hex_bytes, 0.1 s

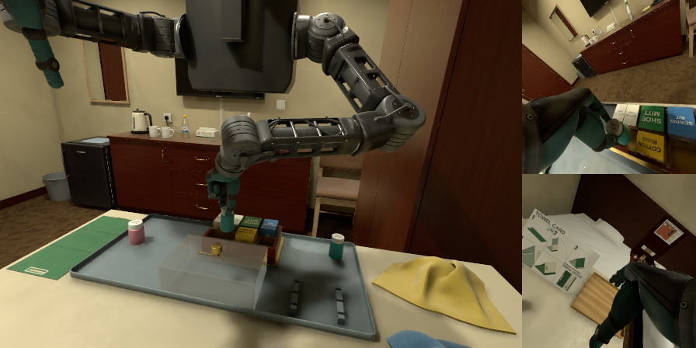R -278 -9 294, 0 100 0, -20 0 -98, 96, tips 15 -12 123, 21 106 124, 4 106 125, -13 107 122. L -78 277 589, -1 100 2, 50 2 -86, 12, tips 15 -29 124, 16 -67 125, 6 -45 63, -10 -43 56. Camera 1204, 1 30 96, 100 -4 0

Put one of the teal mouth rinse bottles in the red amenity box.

8008008008008008000008008008008008008008008008008008008008037FF812800800800FFF800800800800800800800800800800800800
